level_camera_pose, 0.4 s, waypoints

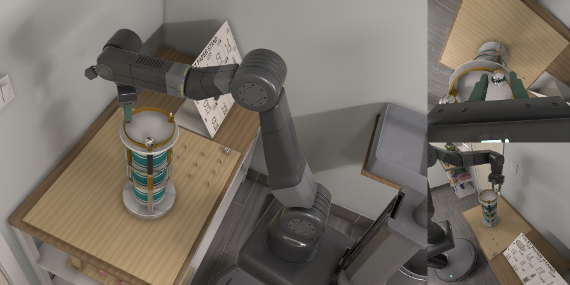R -145 911 855, 0 100 0, -24 0 97, 40. Base. Camera 2066, 9 76 64, 99 -11 0
R464728464500600500476500597040 B500500500

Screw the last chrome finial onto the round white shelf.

R467711465500600500467500594040
